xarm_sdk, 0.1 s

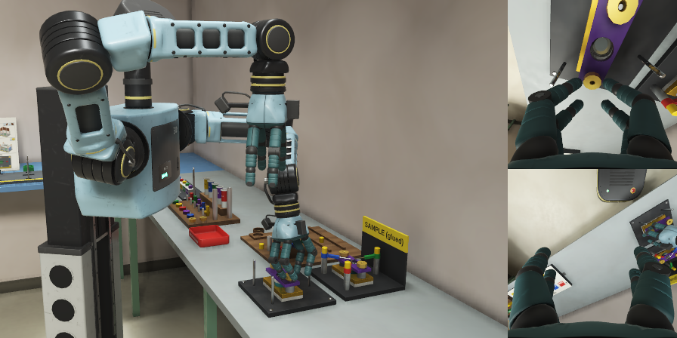R 389 -272 381, 0 0 -100, 0 100 0, 112, tips 19 -66 131, 19 66 131, -19 66 131, -19 -66 131. L 421 4 83, 16 -14 -98, 65 76 0, 28, tips 18 22 131, 19 -22 131, -19 -21 131, -19 22 131. Base. Camera 509 -1156 566, -16 97 -20, 99 16 1
right.set_servo_cartesian([389.3, -271.8, 380.9, 179.9, -0.1, -180.0])
right.set_gripper_position(850)
right.move_thumb(18.6, -65.9, 131.2)
right.move_index(18.6, 65.7, 131.2)
right.move_middle(-18.6, 65.7, 131.2)
right.move_ring(-18.6, -65.7, 131.2)
left.set_servo_cartesian([420.8, 3.6, 83.1, -179.9, 12.0, 139.4])
left.set_gripper_position(210)
left.move_thumb(18.4, 21.9, 130.9)
left.move_index(18.6, -21.9, 131.2)
left.move_middle(-18.6, -21.3, 131.1)
left.move_ring(-18.6, 21.6, 131.0)
base.move(0.0, 0.0, 0.0)

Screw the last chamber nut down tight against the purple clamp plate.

right.set_servo_cartesian([389.4, -271.8, 380.8, 180.0, -0.1, -180.0])
left.set_servo_cartesian([425.8, 9.5, 76.7, -180.0, 11.9, 167.9])
left.set_gripper_position(207)
left.move_thumb(18.3, 21.4, 130.8)
left.move_index(18.6, -22.0, 131.1)
left.move_middle(-18.6, -20.9, 131.4)
left.move_ring(-18.6, 21.2, 131.1)
base.move(-0.3, 0.1, 0.0)
